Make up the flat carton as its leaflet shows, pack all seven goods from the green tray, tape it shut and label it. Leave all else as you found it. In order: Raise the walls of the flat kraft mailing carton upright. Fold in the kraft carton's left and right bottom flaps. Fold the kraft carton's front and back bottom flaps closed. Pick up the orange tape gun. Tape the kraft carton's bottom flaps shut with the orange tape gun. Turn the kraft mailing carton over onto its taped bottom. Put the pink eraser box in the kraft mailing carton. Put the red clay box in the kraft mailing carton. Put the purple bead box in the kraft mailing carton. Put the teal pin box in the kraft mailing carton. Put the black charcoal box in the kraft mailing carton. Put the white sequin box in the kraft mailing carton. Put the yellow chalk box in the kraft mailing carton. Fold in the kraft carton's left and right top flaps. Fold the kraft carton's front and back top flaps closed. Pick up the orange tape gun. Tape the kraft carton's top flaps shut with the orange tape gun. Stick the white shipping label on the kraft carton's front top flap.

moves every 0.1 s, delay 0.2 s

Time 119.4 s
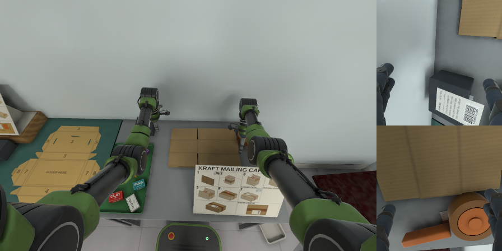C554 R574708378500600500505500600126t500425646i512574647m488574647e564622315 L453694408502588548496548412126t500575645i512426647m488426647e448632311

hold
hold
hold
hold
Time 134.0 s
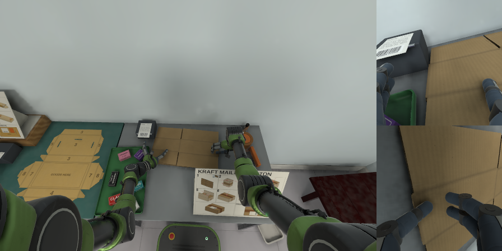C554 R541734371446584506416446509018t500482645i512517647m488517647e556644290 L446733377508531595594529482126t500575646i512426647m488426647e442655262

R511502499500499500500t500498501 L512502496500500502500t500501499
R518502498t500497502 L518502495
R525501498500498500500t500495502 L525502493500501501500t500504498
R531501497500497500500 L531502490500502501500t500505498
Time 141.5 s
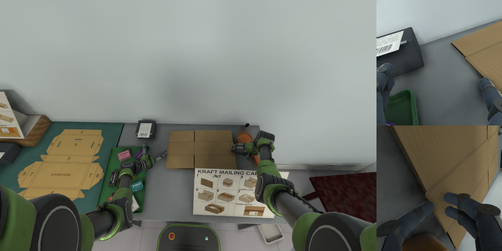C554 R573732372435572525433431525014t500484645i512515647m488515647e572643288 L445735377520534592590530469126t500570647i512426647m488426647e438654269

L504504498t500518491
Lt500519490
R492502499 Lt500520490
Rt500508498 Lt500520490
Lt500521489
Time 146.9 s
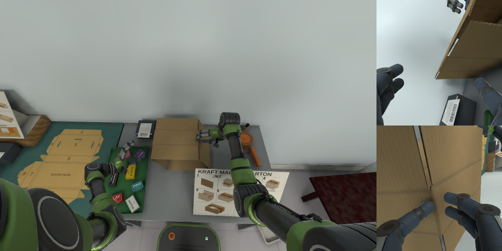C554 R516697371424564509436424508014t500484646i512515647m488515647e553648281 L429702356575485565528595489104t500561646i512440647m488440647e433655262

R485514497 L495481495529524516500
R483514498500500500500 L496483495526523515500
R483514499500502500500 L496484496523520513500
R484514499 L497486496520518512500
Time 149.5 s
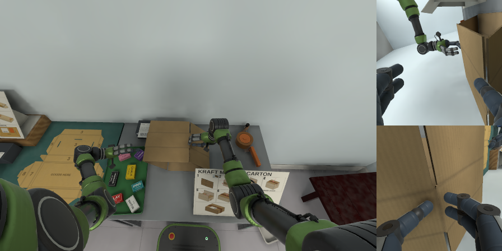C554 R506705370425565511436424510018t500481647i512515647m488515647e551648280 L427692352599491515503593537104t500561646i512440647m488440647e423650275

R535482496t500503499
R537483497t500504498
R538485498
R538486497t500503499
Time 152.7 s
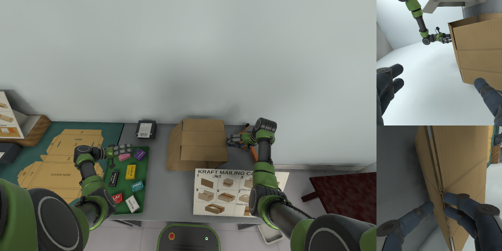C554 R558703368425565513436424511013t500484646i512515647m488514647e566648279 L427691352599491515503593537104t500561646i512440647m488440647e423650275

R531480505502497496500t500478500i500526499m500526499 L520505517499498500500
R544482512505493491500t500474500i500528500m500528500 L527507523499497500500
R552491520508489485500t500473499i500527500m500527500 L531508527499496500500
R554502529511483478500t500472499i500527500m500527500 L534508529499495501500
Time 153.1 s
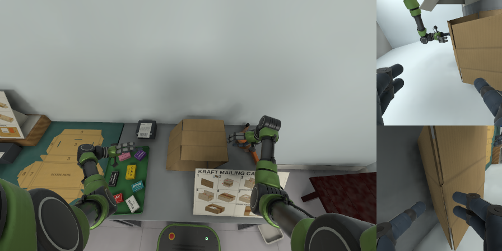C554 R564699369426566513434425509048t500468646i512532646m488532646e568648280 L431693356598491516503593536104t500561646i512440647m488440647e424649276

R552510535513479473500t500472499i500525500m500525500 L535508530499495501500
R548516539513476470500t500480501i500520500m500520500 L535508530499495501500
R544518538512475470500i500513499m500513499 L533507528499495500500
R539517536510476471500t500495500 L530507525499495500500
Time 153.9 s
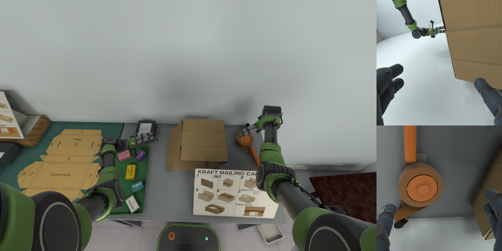C554 R593706389465593506413470461126t500426646i512573646m488573646e573637296 L450698374597493525498594534105t500561646i512440647m488440647e429648282

R500500499501499499500
hold
hold
hold
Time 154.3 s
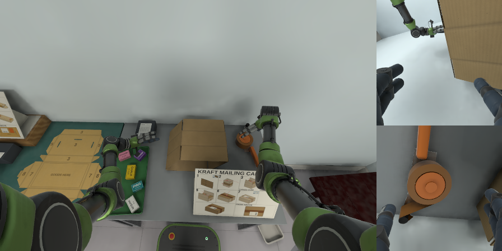C554 R595707391469595507413475457126t500425646i512574646m488574646e572637297 L452698375596493526498594534105t500561646i512440647m488440647e430648283

hold
B500502498
B499512492
B498527484
B497541476
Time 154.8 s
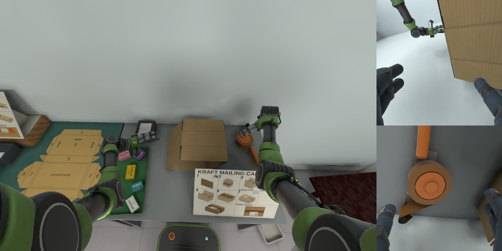C554 R594707391469595507413475457126t500425646i512574646m488574646e571637296 L451698375596493526497594534105t500561646i512440647m488440647e428648283

B496550471
B496554470
R498498499 B496552471
B497544475
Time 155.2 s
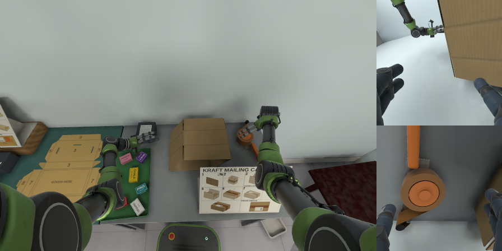C554 R593707391469595507413475457126t500425646i512574646m488574646e570637297 L450698375596493526497594534105t500561646i512440647m488440647e427648283

B498531481
B499515490
hold
hold
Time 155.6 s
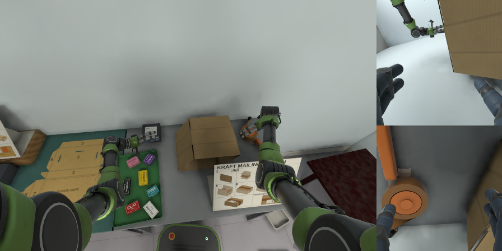C554 R597706391470595507413475457126t500425646i512574646m488574646e575637297 L453698375596493525498594534105t500561646i512440647m488440647e433648283

hold
hold
hold
hold
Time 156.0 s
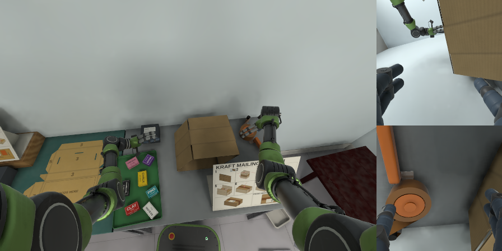C554 R594707391469595507413475457126t500425646i512574646m488574646e571637297 L451698375596494526497594534105t500561646i512440647m488440647e428648282

hold
hold
hold
hold
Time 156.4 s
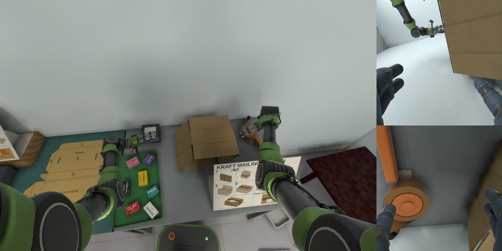C554 R595707391469595507413475457126t500425646i512574646m488574646e573637297 L452698375596493526498594534105t500561646i512440647m488440647e430648283

hold
hold
hold
R500502499e500501502 L500502499e499502502
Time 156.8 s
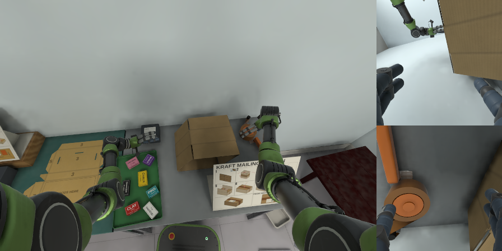C554 R595707391469595507413475457126t500425646i512574646m488574646e572637297 L451698375596493526498594534105t500561646i512440647m488440647e429648282

R500508499e500507502 L500508499e499508502
R500514499e500513502 L500514499e499514502
R500515499e500515502 L500515499e499515502
R500510499 L500510499
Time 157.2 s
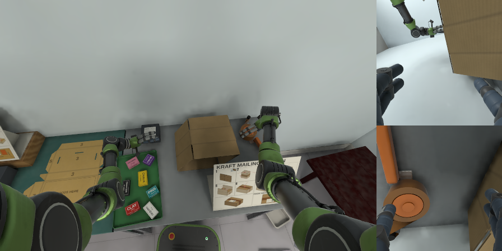C554 R595707391469595507413475457126t500425646i512574646m488574646e572637297 L452698375596493526498594534105t500561646i512440647m488440647e430649283

hold
hold
hold
R486501499 L514506494500500499500
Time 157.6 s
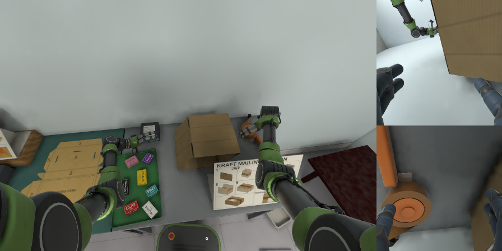C554 R595707391469595507413475457126t500425646i512574646m488574646e572637297 L452698375596493526498594534105t500561646i512440647m488440647e430648282

R472503501500499500500 L528514490499500498500
R462501502 L535525492500500499500
R463498501 L533530497
R474497500 L522524501501499501500
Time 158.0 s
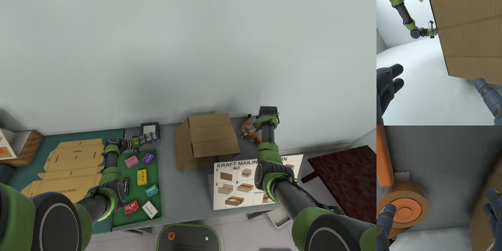C554 R590708391469595507413475457126t500425646i512574646m488574646e569638296 L456701373596492526499594534105t500561646i512440647m488440647e432649281

L511514501
R494499499
L501501499
hold
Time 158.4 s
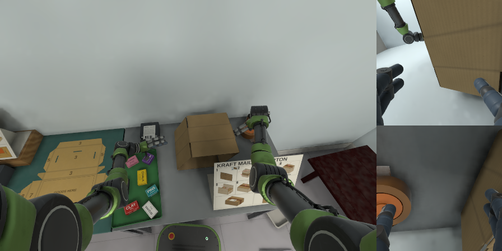C554 R582707392469595507414475456126t500425646i512574646m488574646e567639295 L463708373596492526499594534105t500561646i512440647m488440647e433648284

hold
R497498498 L506500500
R493499497 L511502500
R486502497 L515502500
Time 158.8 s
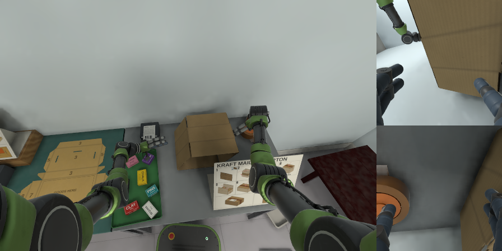C554 R581707392469595507414475456126t500425646i512574646m488574647e567639296 L463708373596492526498594534105t500561646i512440647m488440647e433648284

R481505496 L516502500
R477507496 L515501500
R474509496 L513501501
R474510496 L512501500
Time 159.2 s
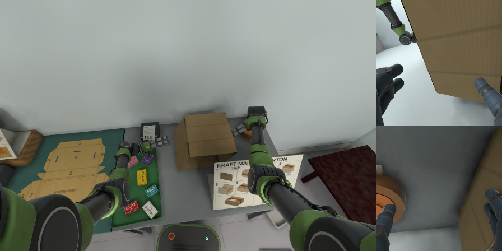C554 R577708391469595507414475456126t500425646i512574646m488574647e564640294 L468709374596493526498594534105t500561646i512440647m488440647e435648284

R475510496m500501500 L511501500
R479508496 L510501500
R483506497 L510501500
R486504497 L509500500
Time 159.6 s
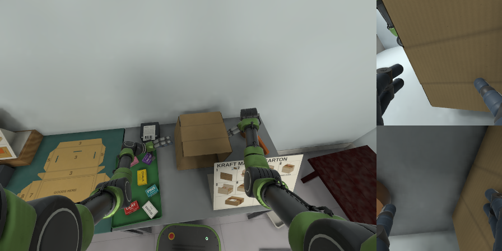C554 R570711390469595507414475456126t500425646i512574646m488573647e562641293 L471710374596493526498594534105t500561646i512440647m488440647e436648284

R489503498 L508500500
R491503498 L506500499
R493502498 L506500499
R495502498m500504499
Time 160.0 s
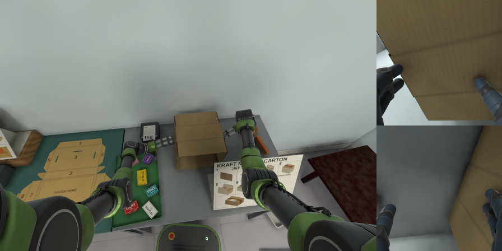C554 R565713390469595507414475456126t500425646i512574646m488572647e560642293 L474710375596493526498594534105t500561646i512440647m488440647e437648285

Rm500506498 Lt500501500
Rm500508497
Rm500510496
Rm500512495 Li500501500
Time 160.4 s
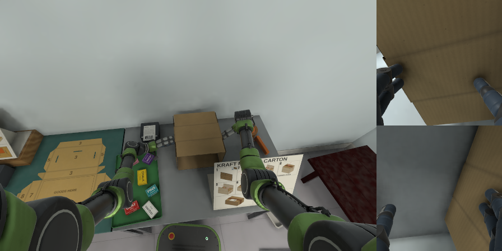C554 R564713390468595507414474456126t500425646i512574646m488568649e560642293 L475710375596493527497594534104t500561646i512439647m488440647e437648285

Rm500513495
Rm500514494 Lt500502500
Rm500515494
R497497499m500516493 L504495498499501499500
R497490499m500516492 L504489499497500499500
R496481501m500517492 L504480499493499498500
R496473503501498500500m500519491 L503472498488497497500
R494467507502497500500m500521491 L501467496481495496500
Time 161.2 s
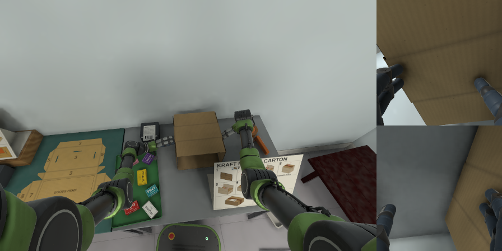C554 R564713389469595507414475456126t500425646i512574646m488568649e560642292 L475709375596493526497594533105t500562646i512440646m488440647e437649284

R492465512503495500500m500522490 L501465494476493495500
R490467515503493501500m500522490 L500467493472491494500i500498500
R488471517503492501500m500523489 L500470493470490494500t500499500
R488475517502492501500m500524489 L500475493469489493500
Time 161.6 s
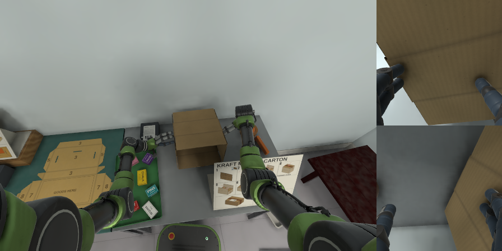C554 R563702392469595508415476453126t500425646i512574646m488569648e559641294 L474699374594496533500599513106t500563645i512441647m488440647e439652274

R487478517502492501500m500524488 L500478493469489493500i500497500
R487482517503492501500m500525488 L501482493470489492500t500498500
R486486516504492501500 L501486493470489492500
R485490516506492502500m500525487 L501490493470489492500
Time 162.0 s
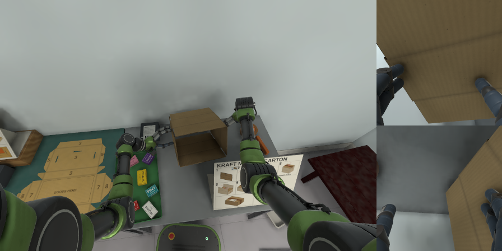C554 R560695398468594507419476446126t500425646i512574646m488570648e559638297 L473692373590502543506598483105t500563645i512441647m488440647e440654269

R484493515507492503500 L501494493470489491500i500498500
R484498514508492503500m500525486 L502498493470488491500
R484502514509492504500 L502502493470488491500
R484507514510492504500 L502506493470488491500t500500501
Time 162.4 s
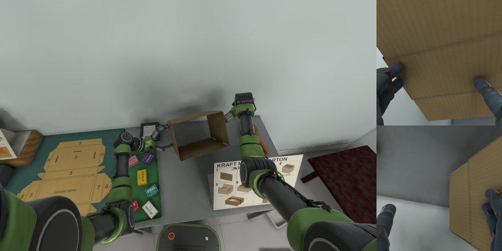C554 R557692403465593509425478438126t500425646i512574646m488572648e559636300 L472689371585510552518587453105t500561645i512439646m488440647e441654266

R483511513510492504500m500526485 L502511493470489491500
R484515512509493504500 L503515493471489491500
R484518510508493504500m500526485 L503518493473490491500
R487520507507495504500m500526485 L503519495477492492500
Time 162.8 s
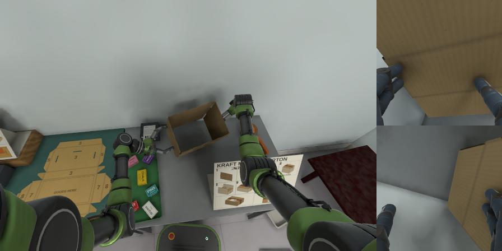C554 R553693409461591515431482430126t500425646i512574646m488572648e559635301 L471691368579520558534565432105t500561646i512439646m488440647e441655265

R490521503506497503500m500526485 L503519497482495494500i500499501
R493521500 L504517500488498496500t500501500
R495519498m500526485 L504515501
R496515497 L503510502i500499500
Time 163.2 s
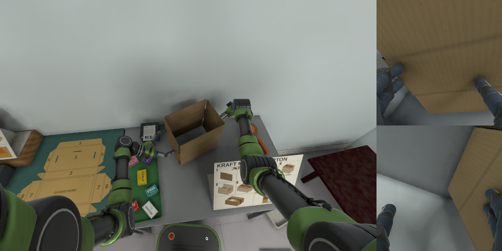C554 R550699412456588519437485424126t500425646i512574646m488573647e559635302 L471697366576529559546541421105t500561646i512439646m488440647e441655265

R497510498 L502506501
R500505499 L500502500
R503501500m500526485 L497500498
R505500501 L495500496
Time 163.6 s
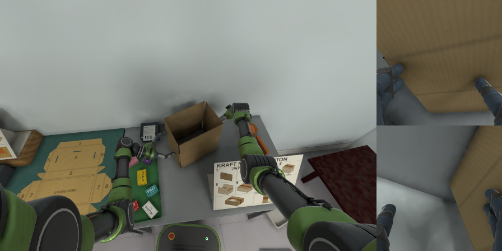C554 R550704413455587521437486424126t500425646i512574646m488575646e559634303 L470702366576531557547535419105t500562646i512440647m488440647e440654268

R507500503m500519488 L493500495
R507500503m500512491 L493500496
Rm500504497
Rm500496502 Li500500499
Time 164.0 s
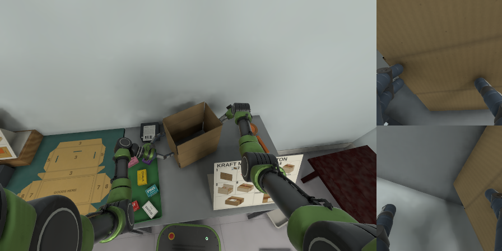C554 R551705414455587521437486423126t500425646i512574646m488591638e560633304 L469702365576530557547535419105t500562646i512439647m488440647e440654267

Rm500483510 L499499498i500501500
Rm500480511
Rm500483509
hold
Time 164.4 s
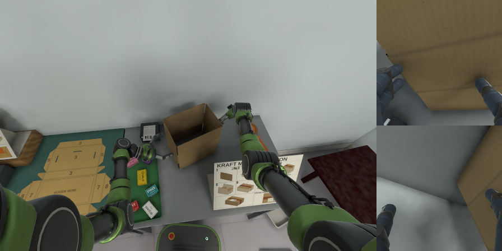C554 R553705414455587521437486424126t500425646i512574646m488587640e560632305 L468702365576531557547536419106t500562646i512439647m488440647e440654267

hold
hold
L499500499
hold
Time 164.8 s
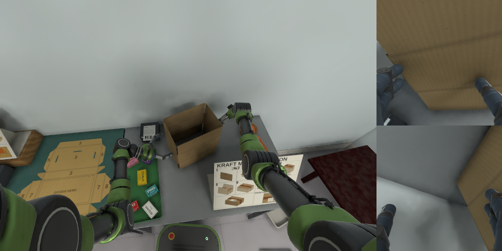C554 R553705414455587521437486424126t500425646i512574646m488574646e560632305 L468702365576531557547536419105t500562646i512440647m488440647e440654267

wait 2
R509490502500502502500t500504500i500495500m500495500 L492489494500499500500t500496500i500503500m500503500
R517482505499506504500t500512500i500488500m500487500 L485480490499498500500t500489500i500511500m500511500
R524476504497514509500i500488500m500488500 L483473488499496500500t500489500i500511500m500511500
R524477500494523514500t500510500i500489500m500489500 L487470488498494501500t500489500i500511500m500511500
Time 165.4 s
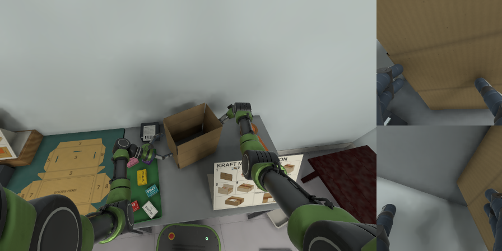C554 R554704415455587521436485424126t500428646i512571647m488571647e562631306 L466701364576531557547535419102t500560646i512441647m488441647e440655265

R522481496492532519500t500510500i500489500m500489500 L492470489497492501500t500489500i500511500m500511500
R519484493490537522500t500510500i500489500m500488500 L496469490496491501500t500489500i500511500m500511500
R517487491490540523500t500510500i500489500m500488500 L498469490496490500500t500489500i500512500m500512500
R515488490489541523500t500510499i500489500m500488500 L499468490495490500500t500488500i500512500m500512500
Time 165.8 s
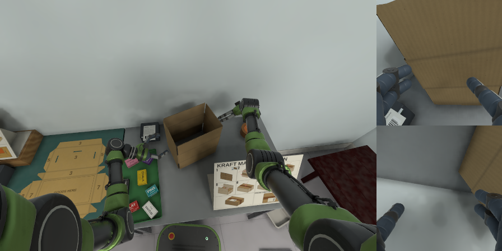C554 R561697415448581528423470444097t500442646i512556647m488556647e565632305 L462692361571533562552534422074t500546646i512455647m488455647e442656258

R512490489489542523500t500510500i500488500m500488500 L500466490494489500500t500488500i500512500m500512500
R511491488488542522500t500511500i500488500m500488500 L502464490493489500500t500488500i500512500m500512500
R510491488488542522500t500512500i500488500m500488500 L504464491492489501500t500492498i500506499m500506499
R509492487488542522500t500511500i500488500m500488500 L505463491491489501500t500497500i500503500m500503500
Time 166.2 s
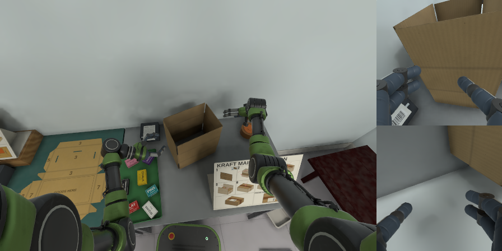C554 R565694413445572542417447481075t500452646i512545647m488544647e566634302 L461683358565537567560530426050t500534646i512467647m488467647e443656253

R508492487489543522500t500512500i500488500m500488500 L508462492490489501500t500492498i500506499m500506499
R507494486489543521500t500511500i500495500m500495500 L511462493489490501500t500485496i500512497m500512497
R507494486488543521500t500506500i500494500m500495500 L516464494487491501500t500497499i500503499m500503499
R507494486488543521500t500501500i500499500m500499500 L520467496486491502500t500505502i500497501m500497501
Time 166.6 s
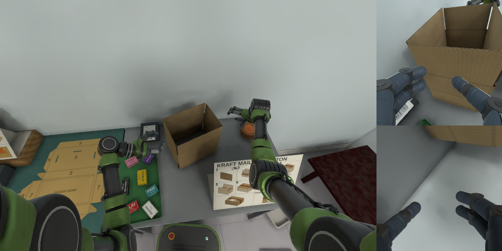C554 R568691410452566558434429526048t500465646i512531647m488530647e567638297 L462671356555545570568524431035t500526645i512474647m488474647e445657248

R506493486488543521500t500505498i500494499m500494499 L525471498486492502500t500509503i500494502m500494502
R505493486488543521500t500502500i500499500m500499500 L529476501486493503500
R505493486488543520500t500506499i500496499m500496499 L533481503486494504500
R505493486488543520500t500500501i500501500m500501500 L536485505485494504500
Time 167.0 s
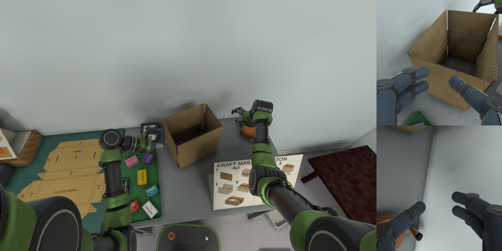C554 R571689407468565569473424559037t500472646i512526647m488526647e566641293 L468661355547556568575515436031t500524645i512476646m488476646e445657249

R505493485488543520500i500501500 L537489505486494505500
R505493485487543519500i500501500 L538492506486495505500
R505491485487543519500t500499500 L538494506486495505500
R505492485487543519500 L539496507487495505500
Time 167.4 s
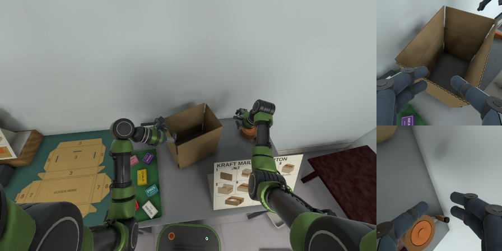C554 R573687402487569571521432570033t500475646i512525646m488524646e566643290 L479656357540569561579509439034t500526646i512475647m488475647e445656257

R505492484487543519500 L538497507487495505500
R505492484487542518500 L538498506487496506500
R505491484486542518500 L537499506487496506500
R505491485486541518500 L537500505487496506500
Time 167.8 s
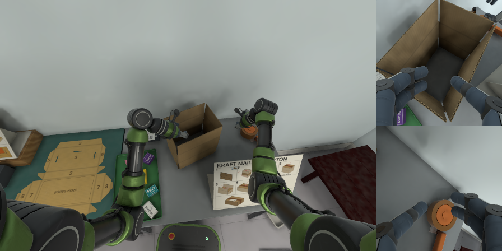C554 R575685398504578562565450558034t500474646i512525646m488525646e566643289 L491655359532580552582504443034t500526646i512475647m488475647e448654267

R505491486487540517500 L535501505488497506500
R505491486487539516500 L534501505488497506500
R504491486487537516500 L532502505489497507500
R504492486487535515500 L531502504489498507500
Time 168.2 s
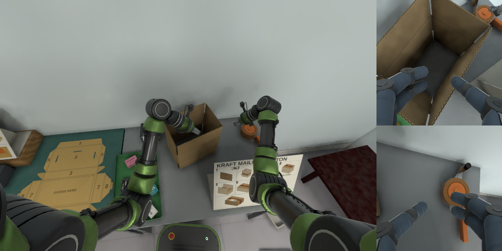C554 R577682392513589543594475522034t500474646i512525646m488525646e567643289 L504656361523589539584502446034t500526646i512475647m488475647e456650279

R504493487488533514500 L528503503489498507500
R504493488488531513500 L525503503490499506500
R504493490489529512500 L521503503491499506500
R503493490490526512500 L519503502492499505500
